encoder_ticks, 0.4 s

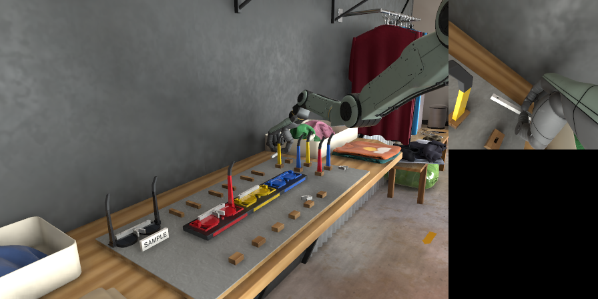R joints 16 53 43 24 -66 -42, 851 -123 37, 0 0 -100, 93 37 0, 0, tips 22 43 128, 25 65 131, 8 53 79, -13 50 71. Torso joints 594. Base. Camera -265 715 436, 86 -44 -26, -47 -88 -5
2227,2647,2534,2316,1295,1574,0,22,43,128,25,65,131,8,53,79,-13,50,71,594,0,0,2048

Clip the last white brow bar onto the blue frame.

2226,2648,2535,2316,1293,1576,0,23,50,125,26,59,127,8,54,76,-13,51,68,594,0,0,2048
